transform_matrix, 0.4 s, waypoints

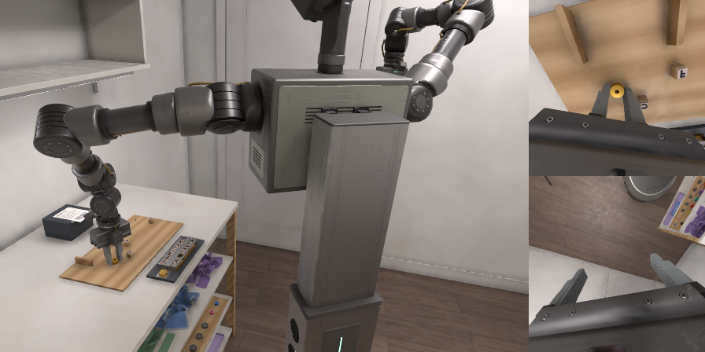R 419 -447 491, 0 0 -100, 0 100 0, 110. L 283 573 25, 0 0 -100, 57 -82 0, 24. Base. Camera -763 423 742, 87 -29 -39, -29 -95 4
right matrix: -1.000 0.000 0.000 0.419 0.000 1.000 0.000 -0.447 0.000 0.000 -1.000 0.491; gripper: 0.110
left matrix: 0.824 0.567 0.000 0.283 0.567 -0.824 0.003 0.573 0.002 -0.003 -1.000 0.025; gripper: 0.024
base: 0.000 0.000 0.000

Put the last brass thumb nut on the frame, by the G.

left matrix: 0.824 0.567 0.001 0.284 0.567 -0.824 0.004 0.572 0.003 -0.002 -1.000 0.046; gripper: 0.015
